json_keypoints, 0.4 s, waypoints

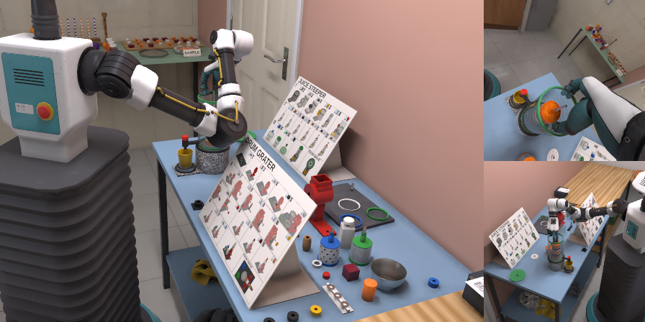R 453 -311 283, 0 0 -100, 50 87 0, 61, tips 14 8 125, 24 84 126, 7 85 126, -10 41 61, -22 40 55. Base. Camera -1059 -759 822, 87 19 -45, 24 -97 4
{"arm": {"points": [453.2, -311.3, 402.5, 432.8, -346.2, 282.4, 473.6, -275.9, 282.6], "thumb": [14.5, 8.4, 124.5], "index": [24.2, 84.5, 125.5], "middle": [6.7, 84.8, 125.8], "ring": [-9.7, 41.1, 61.0], "little": [-21.7, 39.6, 55.2]}, "base": [0.0, 0.0, 0.000]}

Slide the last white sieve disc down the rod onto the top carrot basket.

{"arm": {"points": [453.1, -311.4, 441.2, 432.8, -346.1, 321.1, 473.3, -276.2, 321.3], "thumb": [14.5, 9.5, 124.5], "index": [24.2, 84.7, 125.5], "middle": [6.7, 84.8, 125.0], "ring": [-9.7, 40.9, 64.4], "little": [-20.9, 38.8, 58.7]}}
